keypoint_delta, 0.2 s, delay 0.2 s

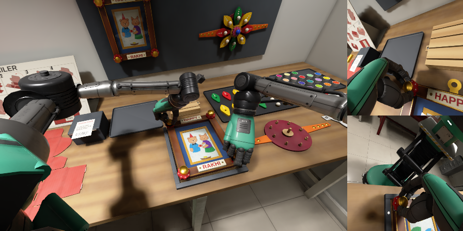R 173 420 259, 1 100 1, -31 1 -95, 18, tips 15 30 124, 24 62 125, 6 64 125, -10 40 64, -21 39 58. L -50 419 432, 0 100 -1, 81 0 -59, 19, tips 16 -28 124, 24 -62 125, 6 -63 125, -10 -40 65, -21 -39 58. Base. Head 30 35. Camera 479, -5 67 74, 100 8 0

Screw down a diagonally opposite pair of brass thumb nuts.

R500499499504501479494501523t503527489i498486495m499487494r500500495l500500497 L501500501475499502521499499t502480494i498510496m500507497r500500496l501499496 B500500500 E500500
